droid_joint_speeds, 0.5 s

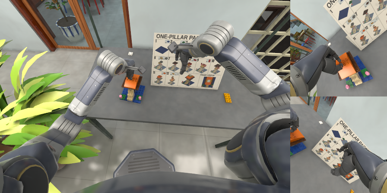R joints 56 71 -72 113 50 -88 45, 493 -213 233, 1 0 -100, 100 1 1, 47, tips 15 4 124, 15 89 125, 6 43 74, -10 40 66, -21 39 60. L joints 14 42 -52 96 19 -84 25, 529 14 140, 3 -1 -100, -94 34 -3, 0, tips 16 -36 123, 16 -57 124, 6 -43 74, -10 -40 66, -22 -39 59. Torso joints 538. Base. Camera 101 -9 643, 51 -6 -86, -12 -99 0

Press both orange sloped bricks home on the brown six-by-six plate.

[0.00, 0.00, 0.00, 0.00, 0.00, 0.00, 0.00, 0.51, 0.000, 0.000, 0.000, 0.000, 0.000, 0.000, 0.000, 0.000, 0.000, 0.000, 0.000, 0.000, 0.000, 0.000, 0.000, -0.01, 0.01, 0.00, 0.00, 0.00, 0.00, 0.00, 0.86, -0.001, 0.015, 0.001, 0.000, -0.017, 0.001, 0.000, 0.000, 0.000, 0.000, 0.000, 0.000, 0.000, 0.000, 0.000, 0.000, 0.000, 0.000, 0.000]
